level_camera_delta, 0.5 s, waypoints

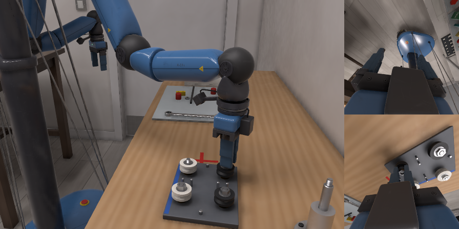R 132 364 600, 0 100 0, -50 0 -86, 16. L -359 340 1440, 0 100 0, 58 0 -81, 94. Base. Camera 427, 0 38 92, 100 0 0

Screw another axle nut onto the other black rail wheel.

R495499498501631500484 L500500500 B500500500
